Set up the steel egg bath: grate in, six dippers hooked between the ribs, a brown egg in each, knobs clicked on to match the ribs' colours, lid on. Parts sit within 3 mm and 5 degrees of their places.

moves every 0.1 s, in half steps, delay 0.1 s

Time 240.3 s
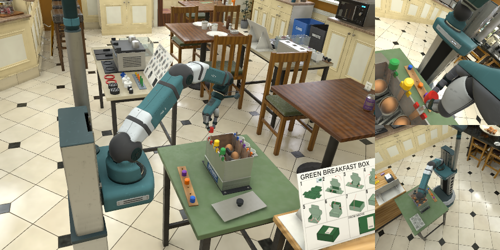C530 R536698583510599488423500437008t515530624i516561626m507545563e497621544

hold
R500500500
hold
hold
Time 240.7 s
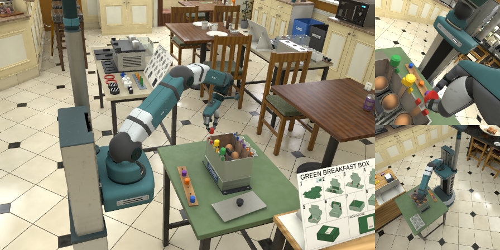C530 R536700584510599488423500437008t515530624i516561626m507545563e497622545

R500508500
R500516500
R500520502
R502518502
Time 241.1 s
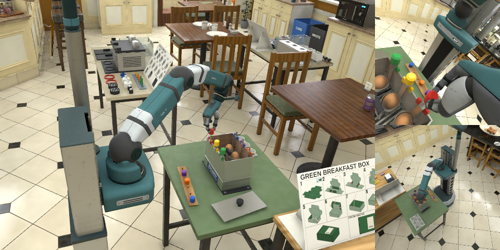C530 R536701584510599488423500437008t515530624i516561626m507545563e498623545

R500518500
R500518498
R500520500
R500520500
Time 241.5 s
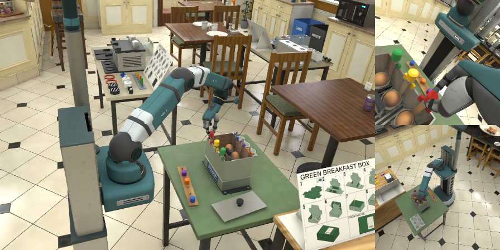C530 R536706584510599488423500437008t515530624i516561626m507545563e498625546

R500520500
R500524500
R502524500
hold
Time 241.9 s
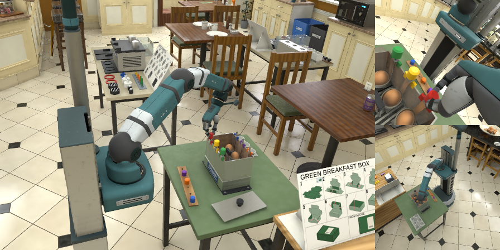C530 R536707584510599488423500437008t516530624i516562626m507545563e498625546

hold
R504510500t502521493i503479492
R502500500t501500500i500499500
R502500500t500498500i500502500
Rt500497500i500504500
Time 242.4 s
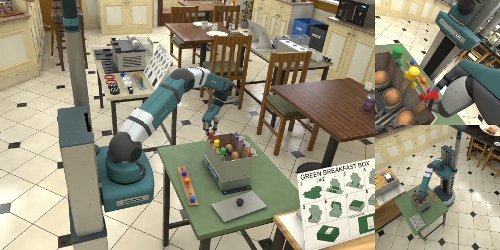C530 R536707584510599488423500437009t516530624i516562626m507545563e498625546

Rt500494500i500507500m500500502
Rt500494500i500508500m500499506
Rt499497500i499504500
Rm499500506
